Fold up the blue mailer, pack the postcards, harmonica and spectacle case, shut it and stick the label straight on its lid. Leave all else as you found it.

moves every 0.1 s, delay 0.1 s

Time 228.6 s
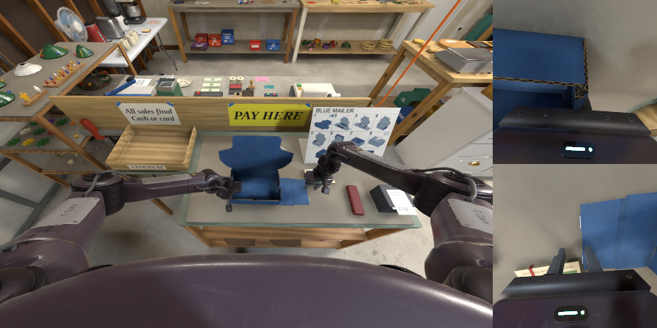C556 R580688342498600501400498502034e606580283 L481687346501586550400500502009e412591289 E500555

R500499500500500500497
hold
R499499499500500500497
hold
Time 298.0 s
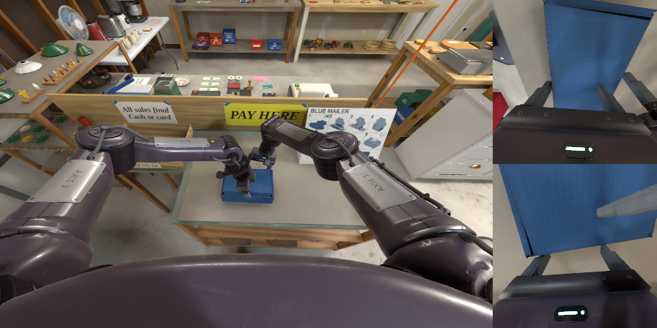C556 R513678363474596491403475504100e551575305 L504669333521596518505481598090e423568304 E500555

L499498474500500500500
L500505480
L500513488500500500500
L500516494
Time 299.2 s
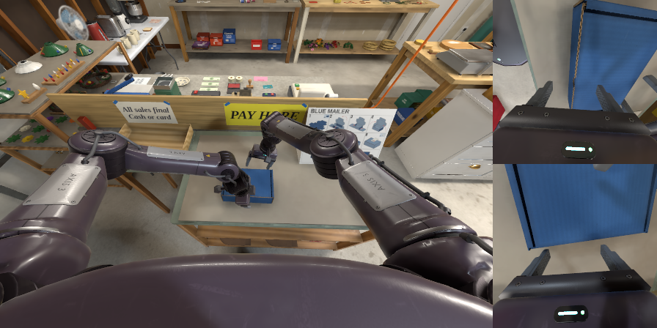C556 R514674366474596491403474504100e550573306 L503670324521596519504480598085e421570303 E500555

R528471487507492499500 L472481518495501496500e475483493
R528479483511487499460e562492491 L474483517495500496500
R528482481513484499472 L472484517495500497500
R531482478515482499500 L468482519495501497464
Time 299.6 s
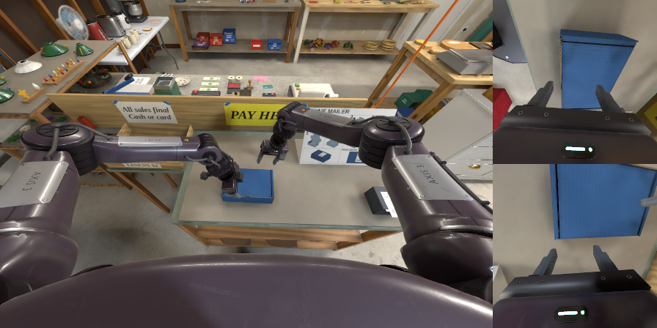C556 R527662362476597500404477486060e584564303 L489660333528596510504488599068e407562298 E500555

R533481476516481499500 L472484516495501497500
R533481475516480499500 L485492507497500498500
R526485479513484499500
R514492488506492499500
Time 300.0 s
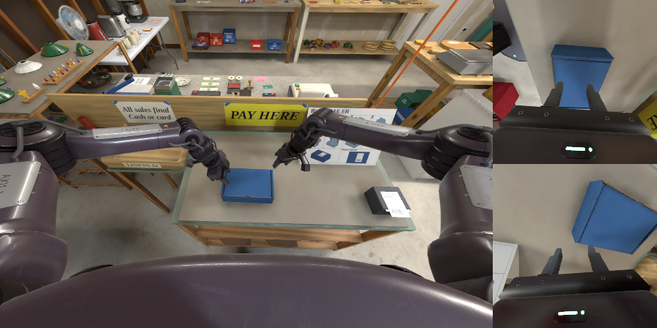C556 R542654352476596516412486455050e608559289 L480655339531595505504494600040e402559296 E500555

R503498497501498500500
hold
hold
hold
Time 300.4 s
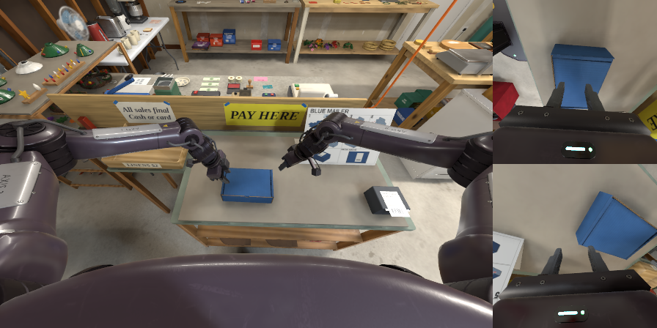C556 R543653351475595518414487451050e609558288 L480656339531595505504494600040e402559296 E500555

L500499498
hold
hold
R499499500
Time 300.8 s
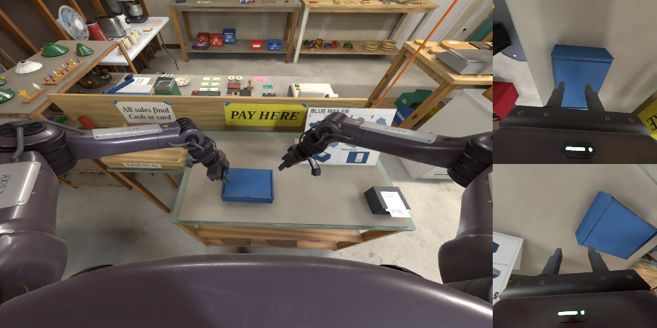C556 R543653351475595518414487451050e609558288 L480655339531595505504493600040e402559296 E500555

hold
R499499499
hold
hold
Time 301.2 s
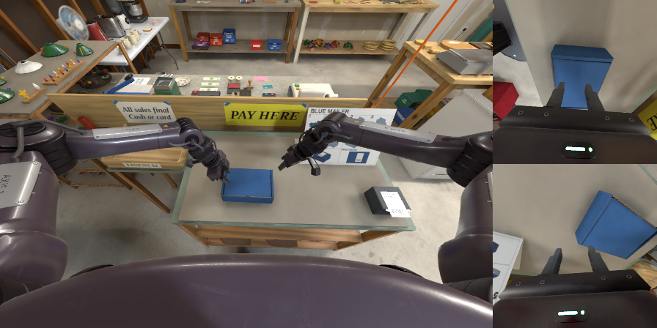C556 R543653351475595518414487451050e608558288 L480656339531595505504494600040e402559296 E500555

R519495494506494508490 L500501512499500501480
R539490489512488515500 L499504525497500501500
R549488486515486518500 L502504529496501501500
R547488485515485519500 L502503527496501501500
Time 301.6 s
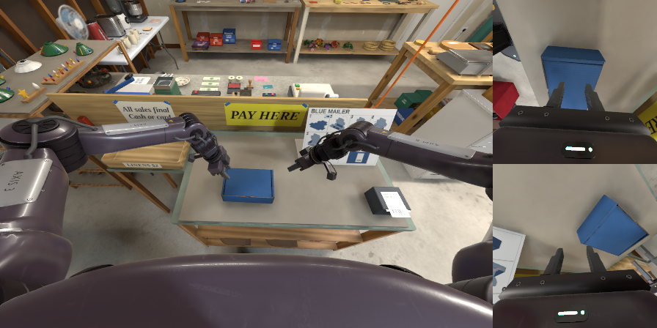C556 R554650348460588525422481440040e619558276 L480657346530595502505497600038e407560298 E500555

R545488486514485519500 L500502516498500501500
R544487487514486518500 L498501505
R542486486514486518500
R543486484514486518500
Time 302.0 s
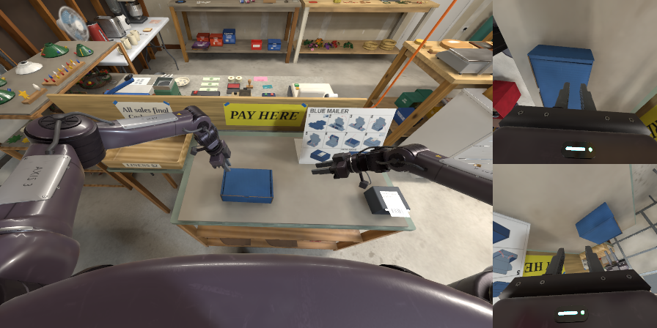C556 R574645343431566530444478420040e627557256 L480658352529596499505500600020e413560302 E500555

R544487483515486518500
R544488482515486518500
R543490480514485519500
R541493478514486517500
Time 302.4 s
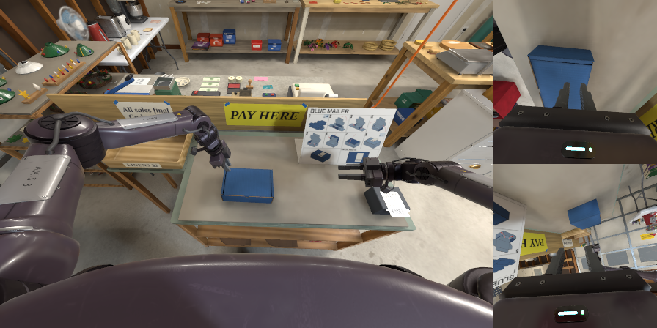C556 R597639335409534523471487405040e627562256 L480658353529596499505500600020e413560303 E500555

R539497475514489512500
R538502474515493505500
R538507474518501493500
R537511476518508483500
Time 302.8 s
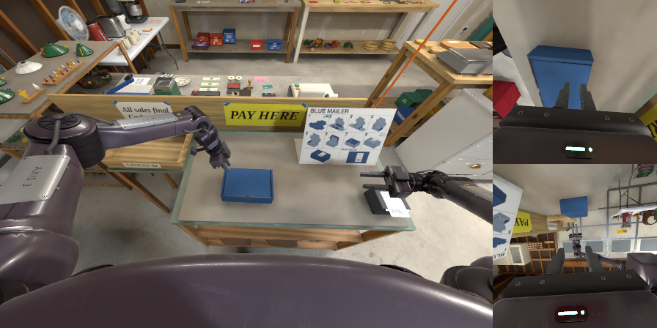C556 R613640325404522518482505402040e624570258 L480658352529596499505500600020e413560302 E500555

R529509480514509483500
R518508486510507488500
R513508490508505491500
R513507490508504491500
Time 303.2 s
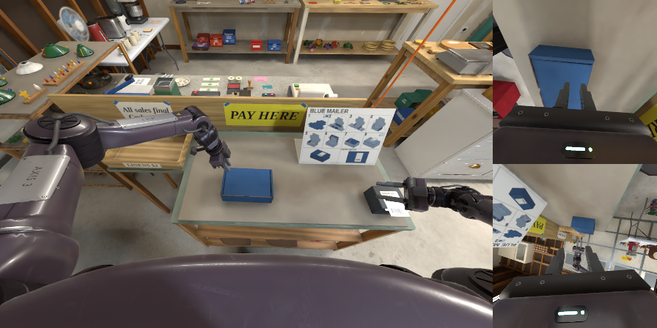C556 R626645318415537536475531408040e629564246 L480658353529596499505499600020e413560303 E500555

R515507489508505491500
R514507487507505492500
R513507486507505492500
R512506486507505492500
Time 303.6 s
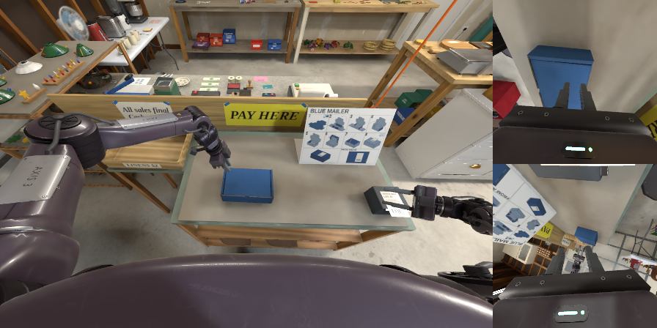C556 R632648314422543545474543414040e630563240 L480658353529596499505500600020e413560302 E500555

R512506486507504492500e501503493
R512506487507504491500e498505495
R517508485510506489500
R527514477516509484500
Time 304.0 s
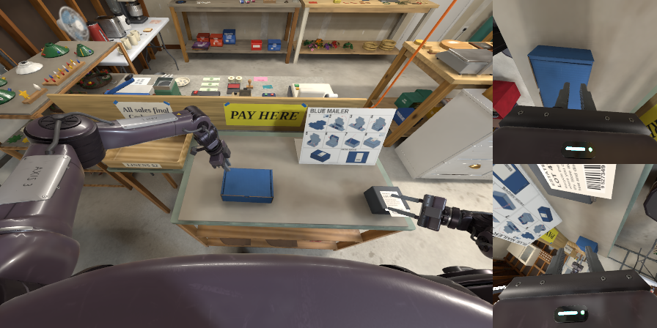C556 R639652309431547555475556421040e630564236 L480658353529596499505500600020e413560303 E500555

R535518470520511479500
R538517467521512477500
R537516469520513477500
R534515475520513477500
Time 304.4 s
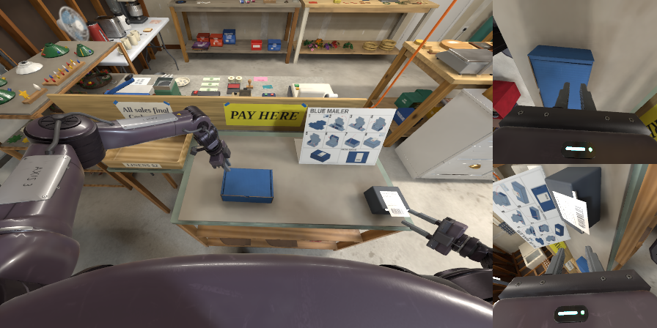C556 R656661295462544581488585448040e625576225 L480658353529596499505500600020e413560303 E500555

R525515487517510482500
R510516507509505491500
R499513518
hold
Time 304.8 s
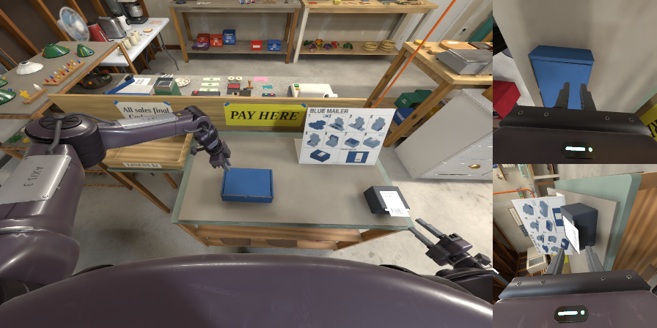C555 R663667295476536590499593463040e618590224 L480658353529596499505500600020e413560303 E500555

R498500502
hold
hold
hold
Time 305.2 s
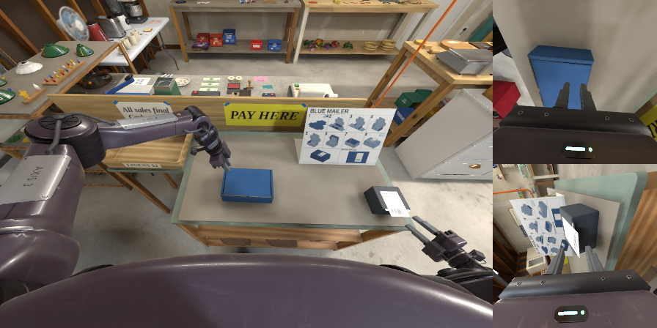C556 R663668296476536590499593463040e618591225 L480658353529596499505500600020e413560303 E500555

hold
hold
hold
R498498499 L498500499
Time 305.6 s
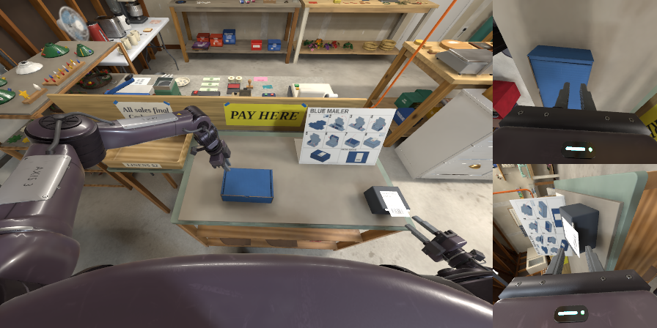C556 R663668296476536590499593463040e618591225 L480658353529596499505500600020e413560303 E500555

hold
R498499500
hold
hold
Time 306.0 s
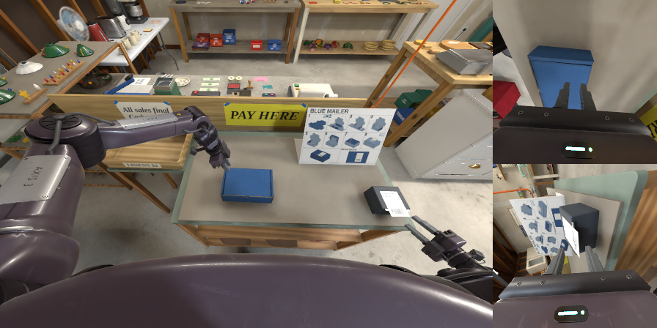C556 R663668297476536590499593463040e618591225 L479658353529596499505500600020e413561303 E500555

R497503507500500500495
R494507515
R494508518
R495506516499500499495
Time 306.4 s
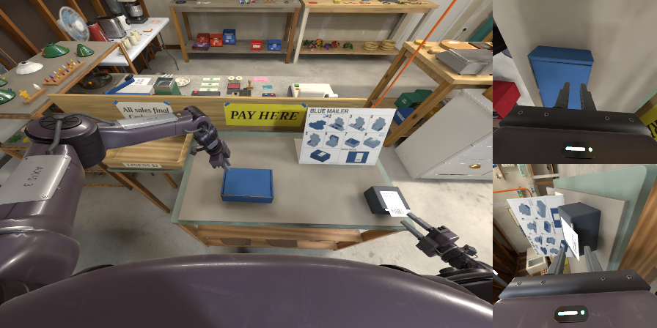C556 R661670302476536590499593463035e617593228 L479658353529596499505500600020e413561303 E500555

R496503509
R498500501500500500495
hold
R499498499500500500495
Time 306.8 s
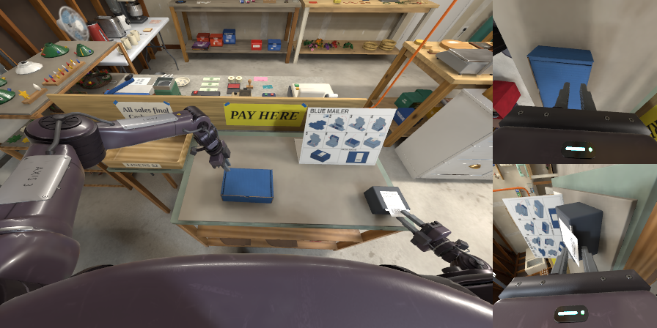C556 R660672305476536590499593462026e617593229 L479658353529596499505500600020e413560303 E500555

hold
R499498499500500500495
hold
R498499499500500500495
